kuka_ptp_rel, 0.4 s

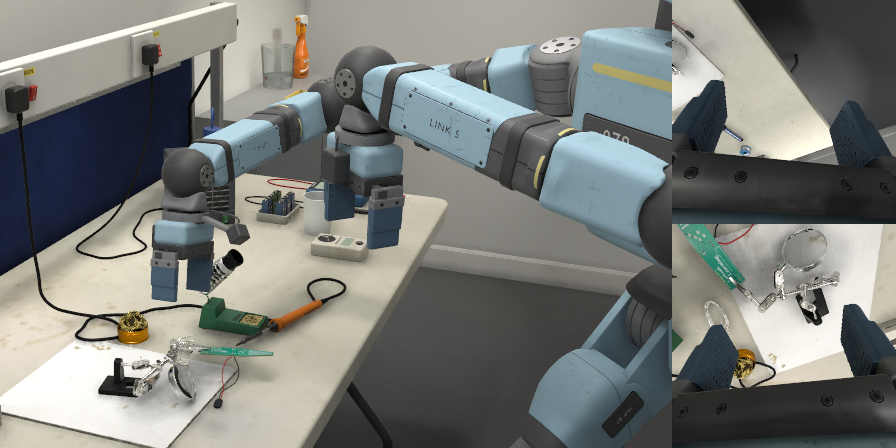R joints 70 49 -77 82 -97 73 -100, 697 -356 155, 14 20 -97, 74 63 23, 94. L joints 92 13 -82 87 92 -98 74, 590 -16 360, 0 0 -100, 0 100 0, 94. Torso joints 277. Camera 1138 909 747, -46 -82 -34, -88 47 4

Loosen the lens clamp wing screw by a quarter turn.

END
